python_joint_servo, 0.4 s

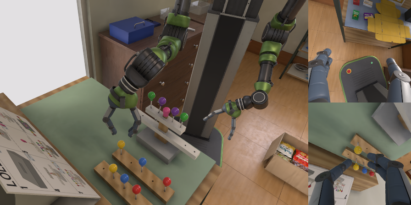R joints 1 14 90 -32 -74 -104, 639 -273 931, 29 11 -95, -35 94 0, 36, tips 0 -27 145, 12 26 147, -12 26 147. L joints 0 -30 85 65 -67 23, 255 83 705, 44 -33 -84, -38 -91 16, 126, tips 0 75 145, 12 -74 147, -12 -74 147. Torso joints 710. Base. Camera 1063 -89 1455, -74 -16 -65, -29 95 10
right.servo_j([0.023, 0.242, 1.576, -0.555, -1.299, -1.822])
right.gripper.move(0.036)
right.move_thumb(0.000, -0.027, 0.145)
right.move_index(0.012, 0.026, 0.147)
right.move_middle(-0.012, 0.026, 0.147)
left.servo_j([0.000, -0.526, 1.482, 1.143, -1.172, 0.402])
left.gripper.move(0.126)
left.move_thumb(0.000, 0.075, 0.145)
left.move_index(0.012, -0.074, 0.147)
left.move_middle(-0.012, -0.074, 0.147)
torso.move(0.710)
base.move(0.000, 0.000, 0.000)

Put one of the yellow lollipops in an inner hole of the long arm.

right.servo_j([0.030, 0.270, 1.481, -0.562, -1.294, -1.720])
left.servo_j([0.000, -0.527, 1.482, 1.143, -1.173, 0.401])
